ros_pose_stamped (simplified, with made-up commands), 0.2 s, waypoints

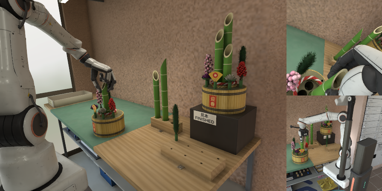R 554 219 275, 2 1 -100, 82 -57 1, 24, tips 21 43 176, 34 88 178, 7 90 178, -14 61 80, -31 59 72. Base. Camera -79 -586 461, 76 61 -23, 61 -79 -7
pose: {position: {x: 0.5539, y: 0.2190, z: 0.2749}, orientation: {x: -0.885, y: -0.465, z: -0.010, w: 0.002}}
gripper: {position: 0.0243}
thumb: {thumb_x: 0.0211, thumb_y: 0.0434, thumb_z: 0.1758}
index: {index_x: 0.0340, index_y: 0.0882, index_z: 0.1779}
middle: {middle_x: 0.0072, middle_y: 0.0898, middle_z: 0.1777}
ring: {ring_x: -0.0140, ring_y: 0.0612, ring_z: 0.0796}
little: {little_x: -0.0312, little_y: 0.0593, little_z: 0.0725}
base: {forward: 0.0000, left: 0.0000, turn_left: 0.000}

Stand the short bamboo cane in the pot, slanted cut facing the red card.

pose: {position: {x: 0.5537, y: 0.2185, z: 0.2558}, orientation: {x: -0.886, y: -0.464, z: -0.011, w: 0.002}}
gripper: {position: 0.0092}
thumb: {thumb_x: 0.0255, thumb_y: 0.0845, thumb_z: 0.1597}
index: {index_x: 0.0299, index_y: 0.0656, index_z: 0.1697}
middle: {middle_x: 0.0075, middle_y: 0.0686, middle_z: 0.1684}
ring: {ring_x: -0.0142, ring_y: 0.0616, ring_z: 0.0792}
little: {little_x: -0.0304, little_y: 0.0589, little_z: 0.0728}
